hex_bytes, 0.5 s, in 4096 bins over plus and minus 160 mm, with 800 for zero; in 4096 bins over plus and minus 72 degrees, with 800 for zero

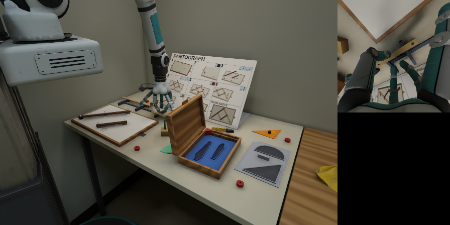R -48 423 948, -1 100 0, 60 1 80, 30, tips 0 -23 147, 112 -36 130, 14 19 146, -13 19 147, -113 -36 130. Base. Camera 1266, -1 43 90, 100 2 0

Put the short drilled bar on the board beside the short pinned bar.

7E98238CB80380280DCE9800800800800800800800800800800800800800800800800800800
